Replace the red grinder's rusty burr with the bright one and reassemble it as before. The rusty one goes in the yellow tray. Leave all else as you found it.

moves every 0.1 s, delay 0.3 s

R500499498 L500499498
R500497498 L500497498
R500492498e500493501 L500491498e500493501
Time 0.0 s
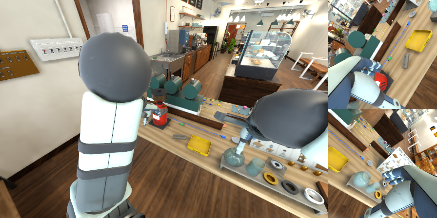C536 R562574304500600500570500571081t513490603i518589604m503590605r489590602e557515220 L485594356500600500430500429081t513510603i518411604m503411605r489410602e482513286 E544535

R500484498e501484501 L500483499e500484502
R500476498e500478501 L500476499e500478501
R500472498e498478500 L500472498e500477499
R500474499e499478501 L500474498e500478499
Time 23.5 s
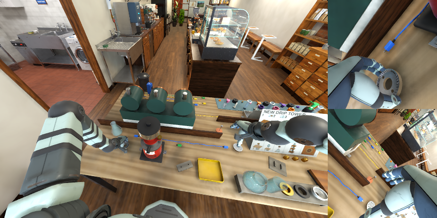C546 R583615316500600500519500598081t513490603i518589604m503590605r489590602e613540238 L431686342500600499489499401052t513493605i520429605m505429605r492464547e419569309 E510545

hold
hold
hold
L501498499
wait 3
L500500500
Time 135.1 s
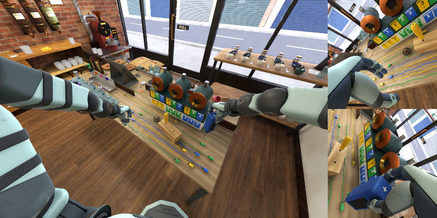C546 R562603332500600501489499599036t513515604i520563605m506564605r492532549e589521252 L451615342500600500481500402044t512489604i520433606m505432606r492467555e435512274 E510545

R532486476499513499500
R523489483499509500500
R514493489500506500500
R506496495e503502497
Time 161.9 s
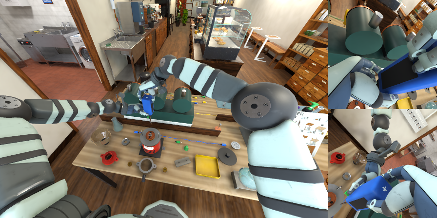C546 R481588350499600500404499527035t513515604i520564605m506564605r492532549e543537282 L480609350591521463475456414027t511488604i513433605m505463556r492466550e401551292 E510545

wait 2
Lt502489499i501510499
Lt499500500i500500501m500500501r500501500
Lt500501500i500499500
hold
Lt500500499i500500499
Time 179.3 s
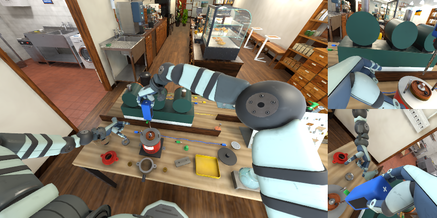C546 R480593347500600501404499527035t513515604i520564605m506564605r492532549e545535282 L445637342587550499499500400058t512508604i513412604m505463562r492467555e384563277 E510545

R504494498 Lt500494501i500502500
R508489496 Lt500491500i500505501
R521487493500503500500 Lt500489496i500508500
R535489489500506500500 Lt500489490i500508495
R548492486500508500500 Lt500489488i500509490
R555495484500509500500 Lt500490490i500508486
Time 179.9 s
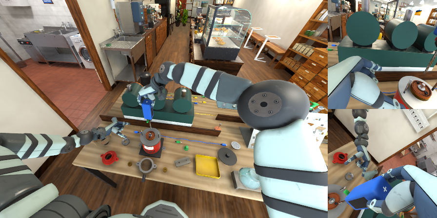C546 R481592347500600501404499527035t513515604i520564605m506564605r492532549e546534281 L445637342587550499499500400053t513505604i513415605m505463562r492467555e384563277 E510545

R557498483500510500500 L502499498501501501500t501490495i501508491
R556499484500510500500 L503499498502503503500t501490498i501509495
R555500484500510500500 L506499498504506505500t501490499i501510499
R556500484500510500500e537494476 L509498499506509507500t501491500i501510500
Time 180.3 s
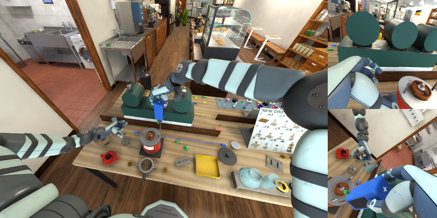C546 R498589342500600501407499537035t513515604i520564605m506564605r492532549e560526274 L445637342587550499499500400033t513491593i513428596m505463562r492467555e384563277 E510545

R556500484500510500500e536496475 L512498499508511509500i501510500
R557500484500510499500e533498474 L514498498509512511500i500505500
R557500483500510499500e529499473 L514498497510513512500t500497500i500505500
R556500483499510500500 L514498498510513512500t500499500i500501500
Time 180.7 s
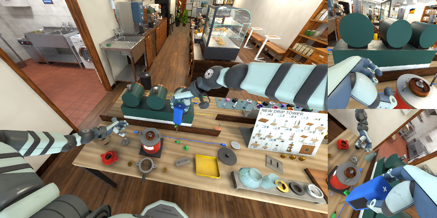C546 R521590335499600501414499550035t513515604i520564605m506564605r492532549e576521263 L447638342583555495491505401015t514479591i514440592m505463562r492467555e386561279 E510545

R556500483499510500500 L514498498509513511500t500502498i501505498
R555500484500510500500 L514498498509513511500t500503500i500502500
R556500484500510499500 L514498498510513511500t500499500i500503500
R556500484500510499500 L514498497510513511500t500496501
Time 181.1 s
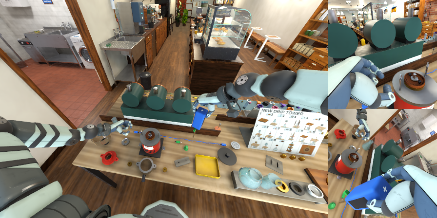C546 R544591329499600501422499562035t513515604i520564605m506564605r492532549e589520250 L452638341572569490471516405008t514475591i515446592m505463562r492467555e390557285 E510545

R556499484500510500500 L513499497509513511500i500501500
R555499484500509500500 L513499498509513511500t501497498i501504498
R550500485500509499500 L513499498510513512500t500501499i500501500
R543500487500508499500e513510484 L513500497510513512500t500501500i500501500
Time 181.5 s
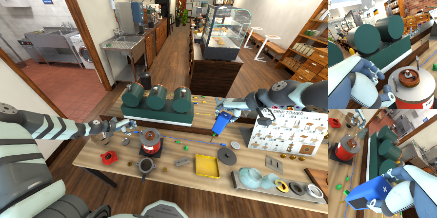C546 R566591322500600501432499573035t513515604i520564605m506564605r492532549e598522237 L457638341558581488452522415007t514475591i515449592m505463562r492467555e397552290 E510545

R530499491500505500500e516515490 L513500497509513511500t500496499i500504499m500500499r500500499
R518498494500503500500e516517495 L514500497509513511500t500498500i500499500m500500501r500500501
R508498496e509511499 L514500498509513511500t500499500m500500501
R502498498 L514500498510513511500r500500501
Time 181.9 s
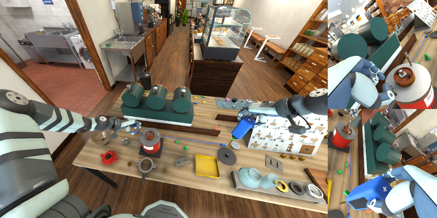C546 R587592316500600501441499581035t513515604i520564605m506564605r492532549e604526228 L462638340541591491433523429004t515474590i515450591m505463562r492467555e405546294 E510545

L513501497510513511500
L513501496509513511500
L513501497509513511500
L513501497510513511500
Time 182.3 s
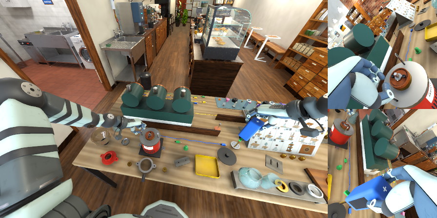C546 R592593315500600500444499583035t513516604i520564605m506564605r492532549e608531225 L467639340525597497418520447003t515472590i515450591m505464563r492467556e414541297 E510545

L512502496510513511500
L511502496509513511500
L509502497508511510500
L508504498506509508500
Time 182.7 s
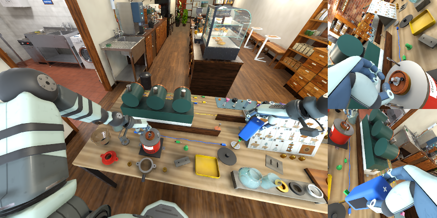C546 R592592315500600500444500583035t513516604i520564605m506564605r492532549e608530225 L473640339510599508407512465003t515472590i515449591m505463563r492467556e425536299 E510545

L505507498504505505500
L503510498
L500507498
hold
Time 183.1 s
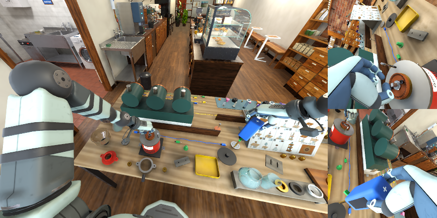C546 R592592315500600500443500583035t513515604i520564605m506564605r492532549e608530225 L477641338498598519402501482003t515472590i515449591m505463563r492467556e434534300 E510545

hold
hold
hold
L499500499
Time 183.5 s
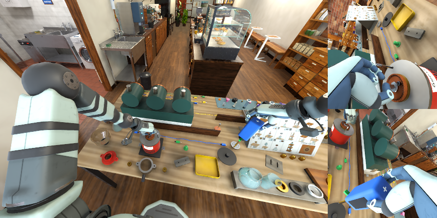C546 R592592315500600500443500582035t513516604i520564605m506564605r492532549e608530225 L478644338496598520401500483003t515472590i515449591m505463563r492467556e436535301 E510545

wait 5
R497498499 L497499499
R496498499 L497500500
R496498499 L497500500
hold
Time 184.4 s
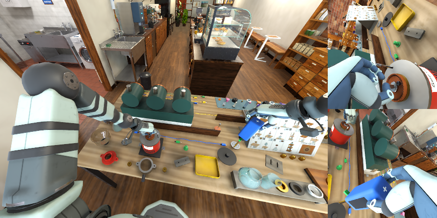C546 R592592315500600500443500583035t513516604i520564605m506564605r492532549e608530225 L478644338496598520401500483003t515472590i515449591m505463563r492467556e436535301 E510545

hold
hold
L500504498
L500509497
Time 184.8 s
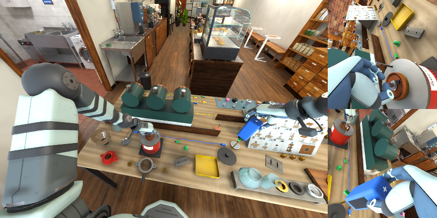C546 R591592315500600500443500582035t513516604i520564605m506564605r492532549e608530225 L477644338496598520401500483003t515472590i515449591m505463563r492467556e436535301 E510545

L500512497
L499512498
L499510498
L499507498
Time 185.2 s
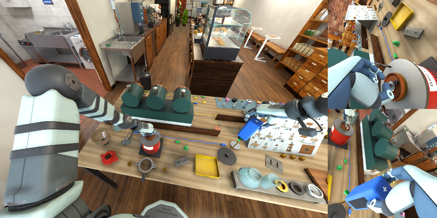C546 R591592315500600501443500582035t513515604i520564605m506564605r492532549e608530226 L477646338496598520401500483003t515472590i515449591m505463563r492467556e436537302 E510545

L499504499
L499503499
L499502499
L499501499
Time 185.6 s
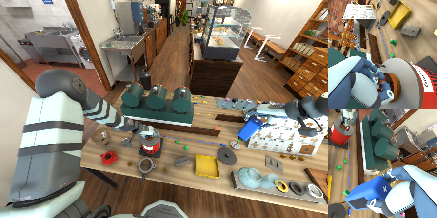C546 R591592315500600500443500582035t513516604i520564605m506564605r492532549e608530225 L477651337496598520401500483003t515472590i515449591m505463563r492467556e436540304 E510545

hold
hold
hold
Lt500496500i500503500
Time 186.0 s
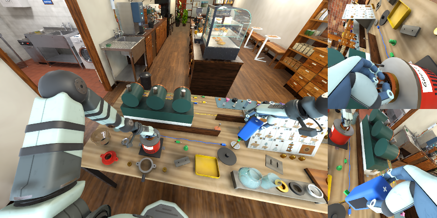C546 R591592315500600501443500582035t513516604i520564605m506564605r492532549e608530225 L477652338496598520401500483003t515472590i515449591m505463563r492467556e436541305 E510545

Lt500495500i500504500
L499500499i500505500
Lt500501500i500505500
Lt500500499i500501499
Lt500498499i500501499m500500498r500500498
hold
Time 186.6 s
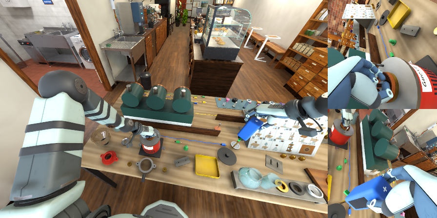C546 R591592315500600500443500582035t513515604i520564605m506564605r492532549e608530225 L477652338496598520401500483000t514469591i515452592m505464563r492467556e436541305 E510545

Lt501497499i500502499m500500497r500500498
Lr500500498
Lm500500498
Lr500499498
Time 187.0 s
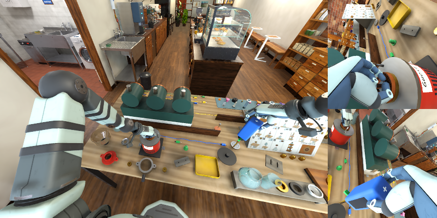C546 R591592315500600500443500582035t513515604i520564605m506564605r492532549e608530226 L477652338496598520401500483000t514470591i515453592m505463561r492466554e436541305 E510545

hold
hold
hold
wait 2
L499499499
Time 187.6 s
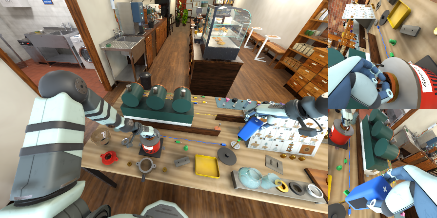C546 R591592315500600500443500582035t513516604i520564605m506564605r492532549e608530225 L477652338496598520401500483000t514470591i515453592m505463559r492466552e437541305 E510545

L499497499
L499496499
hold
L499499498
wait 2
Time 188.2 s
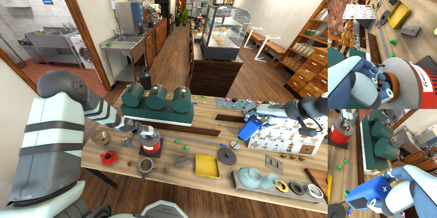C546 R591592315500600500443500582035t513516604i520564605m506564605r492532549e608530225 L477651338497598520401500483000t515470591i515453592m505463559r492466552e436541305 E510545

hold
L499497499
L499496499
L499495499
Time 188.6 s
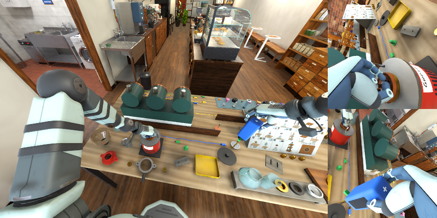C546 R591592315500600501443500582035t513515604i520564605m506564605r492532549e608530225 L477651337496598520401500483000t515470591i515453592m505463559r492466552e436541305 E510545

L499493499
L499488499
L498481499
L492472500
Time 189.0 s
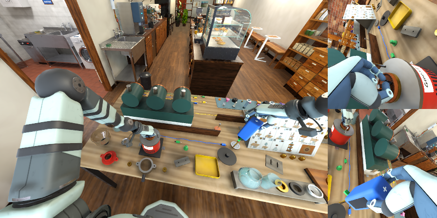C546 R591592315500600500443500582035t513515604i520564605m506564605r492532549e608530225 L477650337496598520401500483000t515470591i515453592m505463559r492466552e436540304 E510545

L484468502500501500500
L469475505498503499500
L455487507496505499500
L446497509496507500500
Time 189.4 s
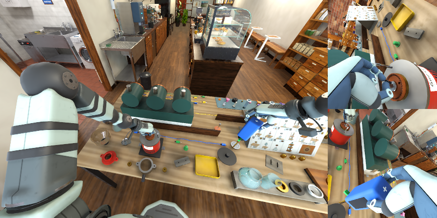C546 R591592315500600500443500582035t513516604i520564605m506564605r492532549e608530225 L476643338496598520401500483000t515470591i515453592m505463559r492466552e435534300 E510545

L447505509497507500500
L454518507497505500500
L462530505498503500500
L470540504499502500500
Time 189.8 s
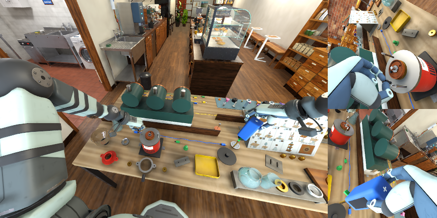C546 R591592315500600501443499582035t513515604i520564605m506564605r492532549e608530226 L460636341498599517401500490000t515470591i515453592m505463559r492466552e425531296 E510545

L476545503499502500500
L478548503499502500500
L478548503499502500500
L478548502499502500500
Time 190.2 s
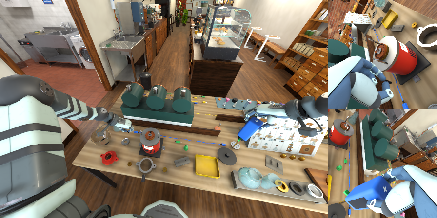C546 R591592315500600501443500583035t513515604i520564605m506564605r492532549e608530226 L444647344499599514400500495000t515470591i515453592m505463559r492466552e417543300 E510545

L479546502499503500500
L482541502
L485534501500502500500
L491524500500501500500
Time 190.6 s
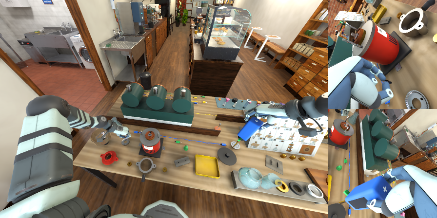C546 R591592315500600500443500582035t513515604i520564605m506564605r492532549e608530225 L435667346500599512400500499000t515470591i515453592m505463559r492466552e413563305 E510545

L496514500
L499506499
hold
hold
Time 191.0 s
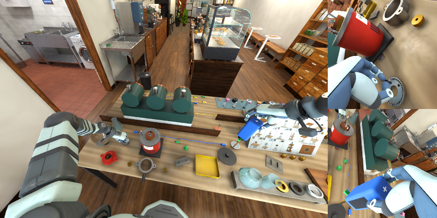C546 R591592315500600500443500582035t513516604i520564605m506564605r492532549e608530225 L429682347500599511400500501000t515470591i515453592m505463559r492466552e411580306 E510545

hold
hold
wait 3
L501499499
L502499499
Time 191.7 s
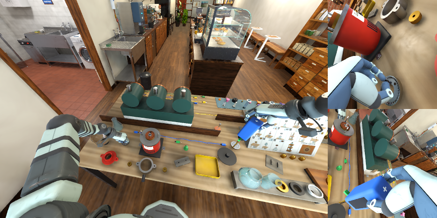C546 R591592315500600500443500582035t513516604i520564605m506564605r492532549e608530225 L429684347500599511400500501000t515470591i515453592m505463559r492466552e411582306 E510545

hold
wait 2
L500502499
L499504500
L499506500
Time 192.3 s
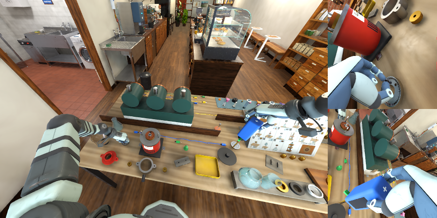C546 R591592315500600500443500582035t513516604i520564605m506564605r492532549e608530225 L429684347500599511400500501000t515470591i515453592m505463559r492466552e411581306 E510545

L499505500
L500503499
hold
hold
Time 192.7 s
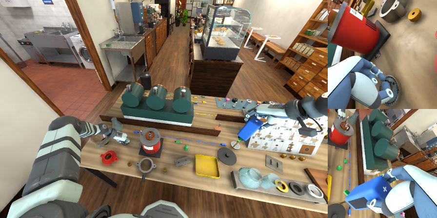C546 R591592315500600500443500582035t513515604i520564605m506564605r492532549e608530225 L429686348500599511400500501000t515470591i515453592m505463559r492466552e411584306 E510545

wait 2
L500500499
L500501499
L500501499
L500501499
hold
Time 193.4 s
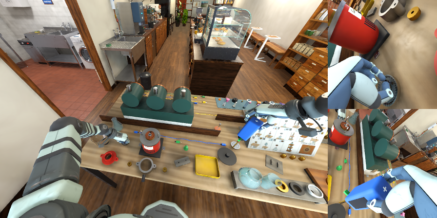C546 R591592315500600500443500582035t513515604i520564605m506564605r492532549e608530225 L429687348500599511400500501000t515470591i515453592m505463559r492466552e411585306 E510545

L500501498
L499502498
hold
L499502498
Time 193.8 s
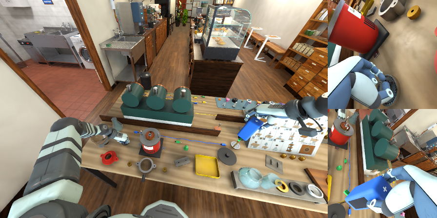C546 R591592315500600501443500582035t513515604i520564605m506564605r492532549e608530226 L429687348500599511400500501000t515470591i515453592m505463559r492466552e411585306 E510545

hold
hold
Lt499498500
hold
hold
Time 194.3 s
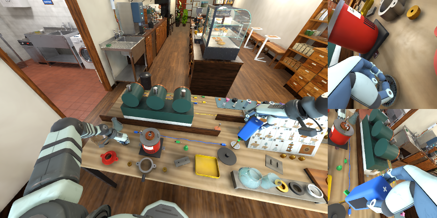C546 R591592315500600501443500582035t513516604i520564605m506564605r492532549e608530226 L429687348500599511400500501000t515470590i516453591m505463559r492466552e411586306 E510545

L499499499
L499496499
L500493499
L500492498
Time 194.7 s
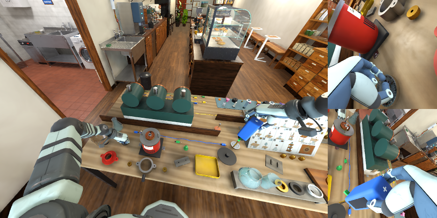C546 R591592315500600501443500583035t513516604i520564605m506564605r492532549e608530226 L429687348500599511400500501000t514470590i516453591m505463559r492466552e411586306 E510545

hold
L500497498t501497498
hold
hold
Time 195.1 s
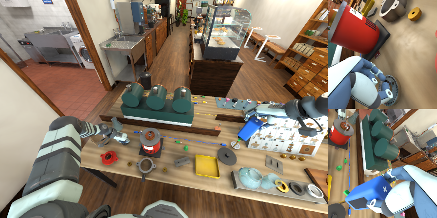C546 R591592315500600500443500582035t513516604i520564605m506564605r492532549e608530225 L429686348500599511400500501000t513470591i516453591m505463559r492466552e411583305 E510545

hold
L500500499501500500500
L500501499502500500500
L500502498503500500500
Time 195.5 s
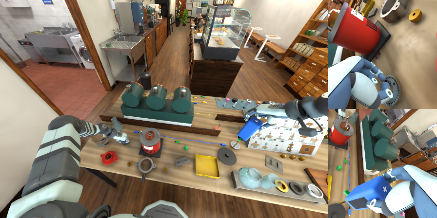C546 R591592315500600500443500582035t513515604i520564605m506564605r492532549e608530225 L429685348500599511400500501000t514470591i515453592m505463559r492466552e411583306 E510545

L500502498503500500500
L500501498503500499500
L500501498503500499500
L500502498503500499500
